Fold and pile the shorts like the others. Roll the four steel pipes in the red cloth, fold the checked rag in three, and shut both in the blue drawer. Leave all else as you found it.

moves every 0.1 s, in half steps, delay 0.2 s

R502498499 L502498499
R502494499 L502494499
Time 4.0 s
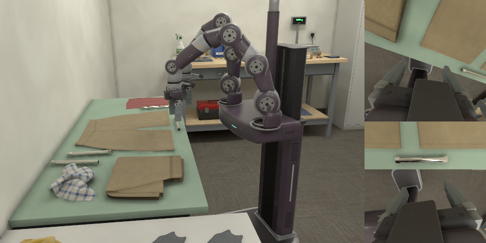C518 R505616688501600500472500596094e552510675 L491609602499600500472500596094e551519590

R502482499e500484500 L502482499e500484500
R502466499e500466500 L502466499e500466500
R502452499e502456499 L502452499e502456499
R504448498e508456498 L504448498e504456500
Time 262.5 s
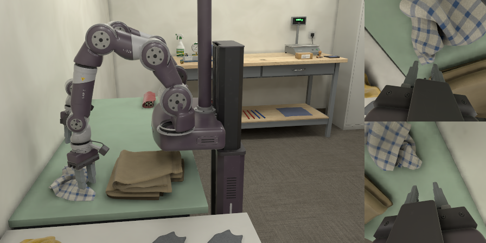C518 R389622560490599494406492533040e438514582 L417635498500600500549500587036e442514502

R524492551503504496500 L501504502500464500500
R525490557503504496500 L501506502500464500500
R526488559502504495500 L502506504498466501500
R530488561503504494500 L504506503498468501500
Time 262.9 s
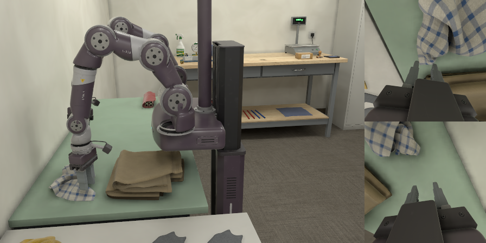C518 R394621570492600496407494536040e440510587 L417637498500600500523500597033e442515502

R531490563503504494500 L503508501500472500500
R527490560503504496500 L502508499500478500500
R524490555503504496500 L503508501500486500500
R524490551504504495500 L501510502500492500500
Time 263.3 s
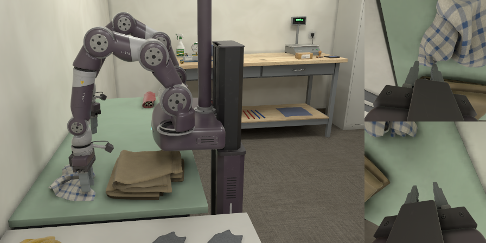C518 R400619583496600497408497538040e443506594 L417639498500600500499500600033e441516502

R521492545504504495500 L501512502
R519492540 L503514501
R518494534501502497500 L502516499
R514494527501502497500 L502516499
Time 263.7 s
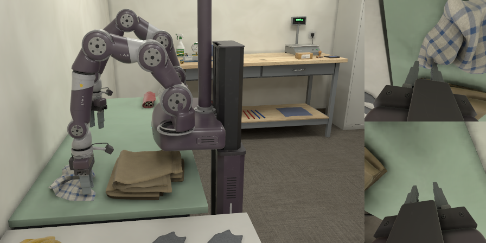C518 R405617593498600499409499541040e446503600 L417641498501600500492500600033e439518502

R509498518 L503514501
R506498511 L503512501
R503498505502500499500 L500510500
L502508499
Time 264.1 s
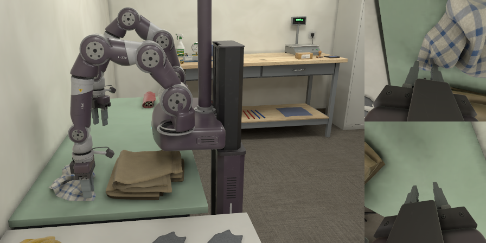C518 R408616599500600499409500542040e448502603 L417645498501600500492500600033e437521502

L503508501
L503506501
L500506500500500500497
L502508499
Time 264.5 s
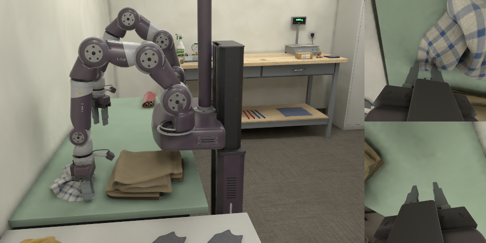C518 R408616600500600500409500542040e448502603 L417647498500600500492500600033e436523501

hold
L502508499
R502498499
hold
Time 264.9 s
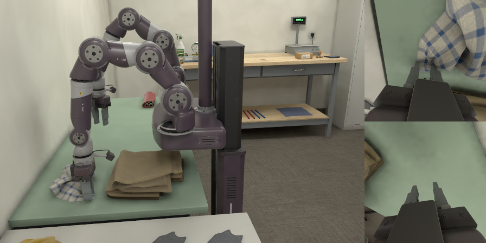C518 R408616600500600500409500542040e447502603 L417647498500600500492500600030e436523501

L502508499498500501503
L502508499498498501503
hold
hold
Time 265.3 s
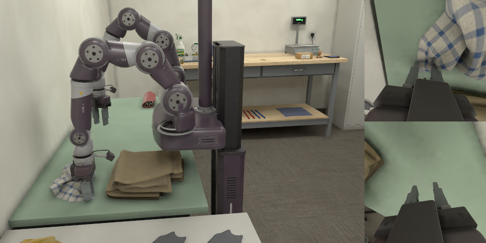C518 R408616600500600500409500542040e447502603 L417647498499600500492500600032e436523501

hold
hold
hold
R501500497
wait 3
L504508503499500498494
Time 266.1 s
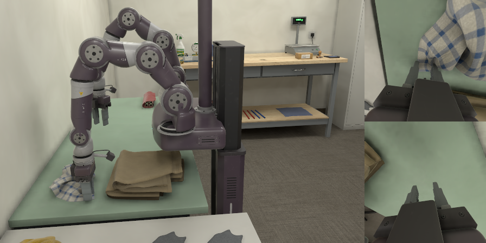C518 R408616600500600500409500542040e447502603 L417647498499600500491499600033e436523501

L503506505499500498489
L503506505
L502506504497500499495
L503506505
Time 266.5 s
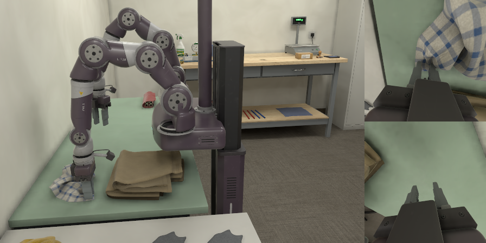C518 R408616600500600500409501542040e447502603 L417647499500600501491499600021e436523501

L503506505499500498494
R500498500 L502506508
L502506508500500500497
L504506507
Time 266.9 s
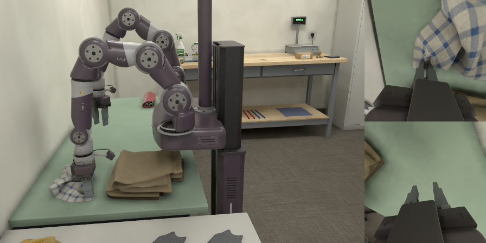C518 R408616600500600500409500542040e447502603 L417647500500600500491500600010e436523503

L503506505499500498495
L503506505
hold
hold
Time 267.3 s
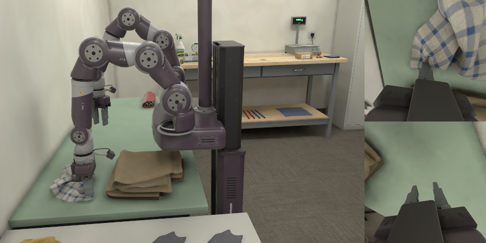C518 R408616600500600500409500542040e447502603 L416647501500600500491500600000e436523504

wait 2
L501502502
L499496503
L496486505
L491474505
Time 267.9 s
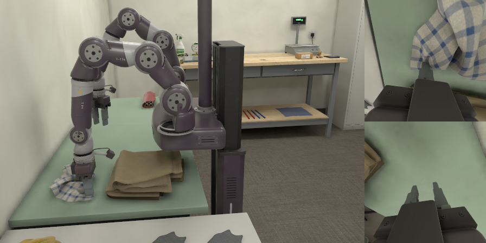C518 R408616599500600500409501542040e447502603 L416647501500600500491500600000e436523504

L488466506
L486462507
L486462507
L485464506
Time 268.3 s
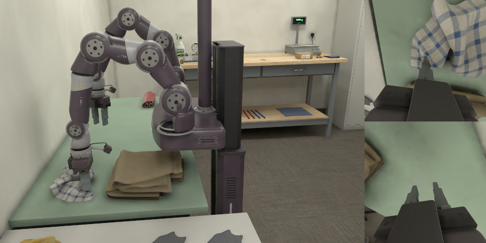C518 R408616599500600500409500542040e448502603 L414641503500600500491500600000e437520505

L487466505
L489470506
L493478504
L496486502
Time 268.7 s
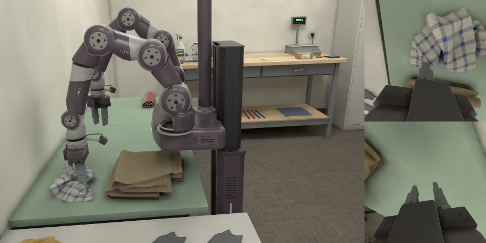C518 R408616599500600500409501542040e447502603 L411634504500600500491500600000e440515507

L498492501
hold
hold
hold
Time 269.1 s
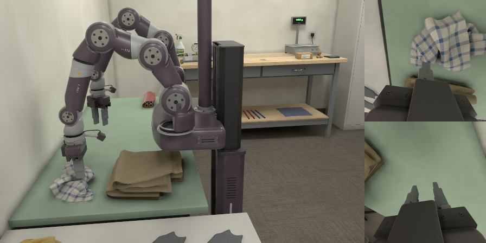C518 R408616599500600500409501542040e447502603 L410631504501600500491500600000e442513507

hold
hold
L502500499
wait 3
L504498498500498500510
L504500498500494500508
L504500498499488503500
L505502497499482503500
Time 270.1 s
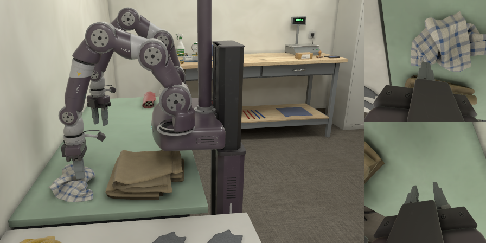C518 R408616599500600500409501542040e447502603 L410631504501600500491500600010e442513507

L507502496500476500503
L506502495500470500505
L505502493500466500500
L508504494500464500500
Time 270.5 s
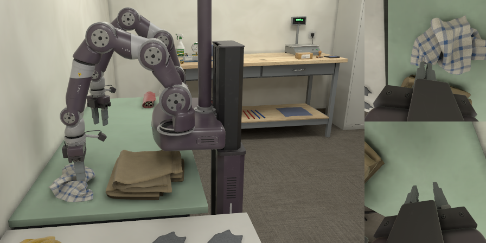C518 R408616600500600500409500542040e447502603 L410632503500600500478500598008e442513506

L508504494500464500500
L508504494500464500504
L508504494500462500500
L506504495500464500500
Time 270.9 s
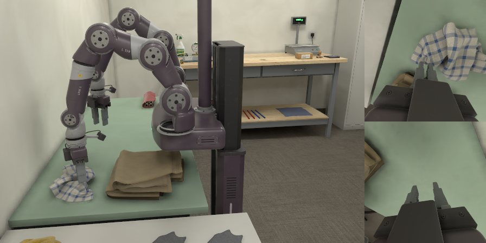C518 R408616599500600500409501542040e447502603 L411633502500600500453500589011e442513505

L506504495498464501500
L505504493498464501504
L508504494500464500500
L508504494500464500500
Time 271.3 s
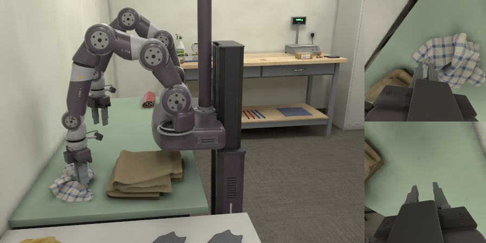C518 R408616599500600500409501542040e447502603 L412634501500600500431500572015e441514504

L508504494500464500500
L506504495501464502504
L506506495501462502500
L508506494498464501503
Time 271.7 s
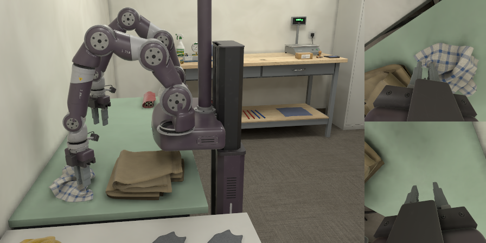C518 R408616599500600500409501542040e447502603 L414635499500600500414500551019e441515503

L507506492498464501500
L508508494500464500503
L508508494500466500500
L506508495500470500500
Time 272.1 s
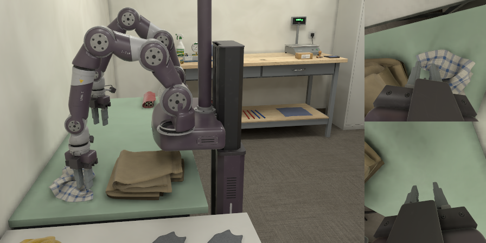C518 R408616599500600500409501542040e447502603 L415637497499600500403499525026e441516502

L504510495500474500500
L505510497500480500505
L504508498500486500500
L504508498
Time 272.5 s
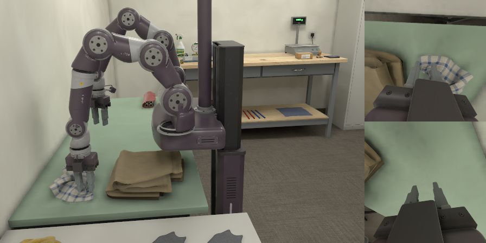C518 R408616599500600500409500542040e447502603 L416639496500600500400500502029e440517501

L502510499498498501500
L503512501
L503514501
L502514499
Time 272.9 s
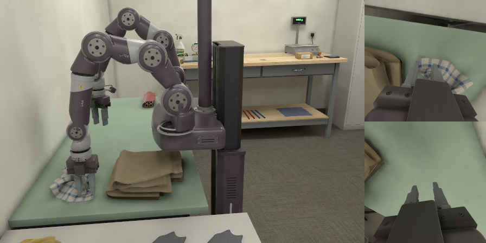C518 R408616599500600500409500542040e447502603 L416642496500600500400500496034e439519500

L502512499
L501510502
L501510502
L503510501
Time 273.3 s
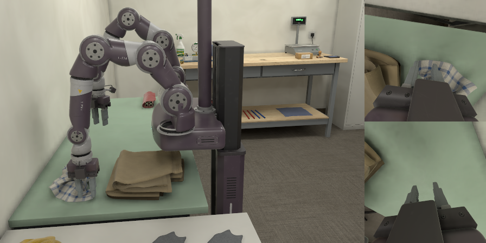C518 R408616599500600500409500542040e447502603 L416645496500600500400500496034e437522500

L502508499
L502506499
hold
L502506499
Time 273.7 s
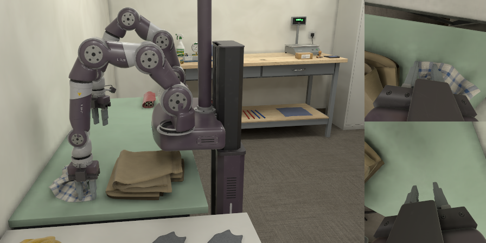C518 R408616599500600500409500542040e447502603 L416647496499600500400499496034e436524500

hold
hold
L500506500502500499494
L496506500502500499490
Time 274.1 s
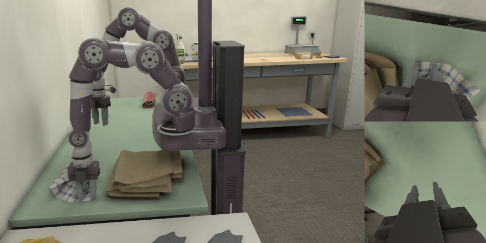C518 R408616600500600500409500542040e447502603 L416647496499600500400499496034e436524500

L495506498499500498500
L496506500499500498492
L496506500
L497508499500500500495
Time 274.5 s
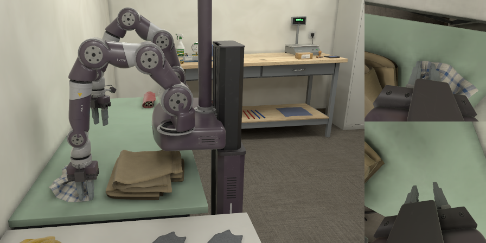C518 R408616600500600500409500542040e447502603 L415647496499600500400499496023e436524500

L495508498
L496506500499500498497
L496506500
L496508500500500500495
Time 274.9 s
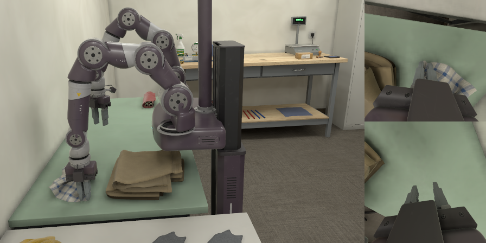C518 R408616600500600500409500542040e447502603 L414647496499600500400499495011e436524500

hold
hold
hold
hold
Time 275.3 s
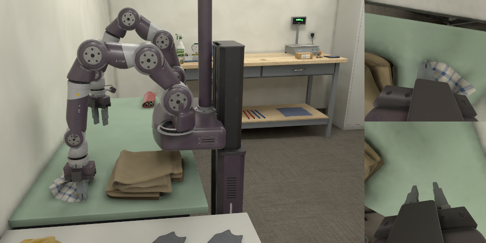C518 R408616600500600500409500542040e447502603 L413647496499600500400499495002e435525500

hold
L500504500
L498500501500502500500
L496494502
L497484504500504500500
L499476507500506500500
L500472509500506500500
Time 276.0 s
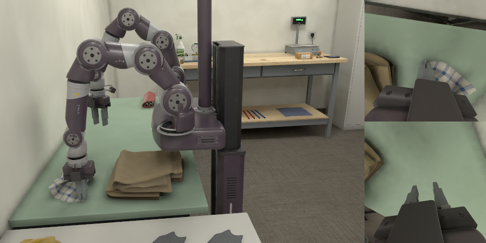C518 R407616599501600500409501542040e447502603 L412646496499600500400499496002e435524500

L497468508500508500500
L496464509500508500500
L496464509500508500500
L497464511500508500500
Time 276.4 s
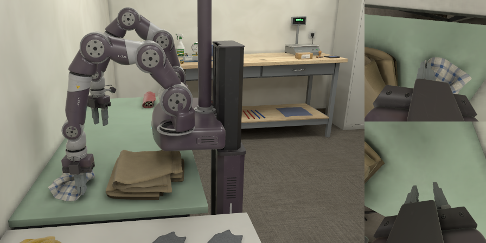C518 R408616599500600500409500542040e447502603 L411640498499600500400499502002e438520502

L497464511499508498500
L495464512500510500500
L495464512501510502500
L495462512501510502500
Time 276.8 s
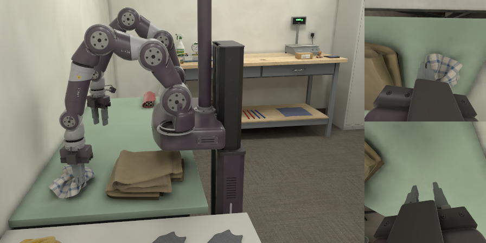C518 R408616599500600500409501542040e447502603 L410633500499600500400499508002e441514504

L493460513499512503500
L491456514498514505500
L489454517500516509500
L489452517500518509500
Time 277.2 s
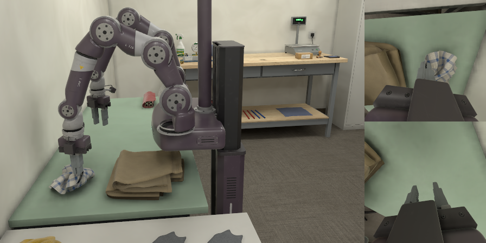C518 R408616599500600500409501542040e447502603 L409624503497600500401497516002e446509506

L489450517500520509500
L490448519499520512500
L488450520500518513500
L488448520500518513500
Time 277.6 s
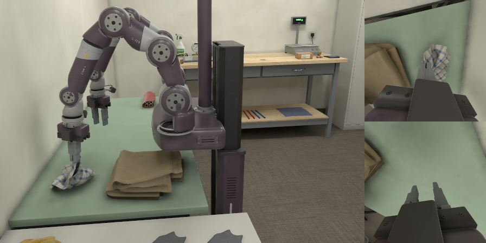C518 R408616599501600500409501542040e447502603 L406614506490599500405490530002e452502509

L490450519498518513500
L490450519498518513500
L492450520498518513500
L493452522498516513500
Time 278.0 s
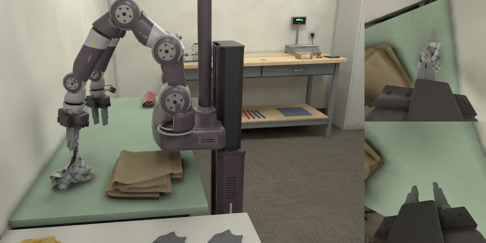C518 R408616600500600500409501542040e447502603 L403603511480598501411481542002e461497511

L495452521498516513500
L496452522498516514500
L496450522497516515500
L495446525495516516500
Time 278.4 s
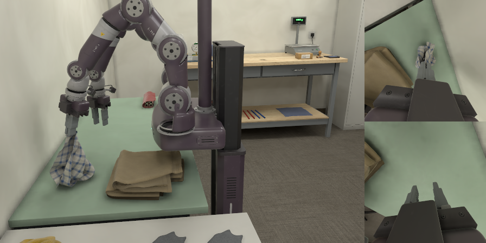C518 R408616600501600500409501542040e447502603 L402593515471596502419474553002e469492512

L495444525494518519500
L494444528495518521500e544484502
L494444528495518521500
L494444528493520522500
